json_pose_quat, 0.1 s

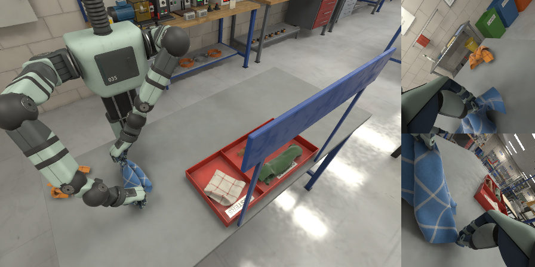R 499 -155 39, -1 -1 -100, 7 100 -1, 0, tips 13 30 106, 18 42 105, 4 41 107, -11 38 102. L 328 -138 106, 0 -1 -100, -3 100 -1, 0, tips 13 -30 105, 17 -42 105, 5 -42 105, -10 -38 102. Base. Camera 923 -155 770, -58 39 -72, 57 82 -1
{"right": {"position": [0.499, -0.155, 0.039], "rotation": [0.004, -0.037, -0.999, 0.003], "gripper": 0.000, "thumb": [0.013, 0.030, 0.106], "index": [0.018, 0.042, 0.105], "middle": [0.004, 0.041, 0.107], "ring": [-0.011, 0.038, 0.102]}, "left": {"position": [0.328, -0.138, 0.106], "rotation": [0.001, -0.015, 1.000, -0.005], "gripper": 0.000, "thumb": [0.013, -0.030, 0.105], "index": [0.017, -0.042, 0.105], "middle": [0.005, -0.042, 0.105], "ring": [-0.010, -0.038, 0.102]}, "base": [0.000, 0.000, 0.000]}

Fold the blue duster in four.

{"right": {"position": [0.495, -0.167, 0.044], "rotation": [0.003, -0.038, -0.999, 0.002], "thumb": [0.017, 0.065, 0.089], "index": [0.016, 0.022, 0.096], "middle": [0.004, 0.029, 0.100]}, "left": {"position": [0.328, -0.139, 0.106], "thumb": [0.017, -0.060, 0.090], "index": [0.016, -0.025, 0.097], "middle": [0.004, -0.033, 0.100], "ring": [-0.010, -0.039, 0.102]}}
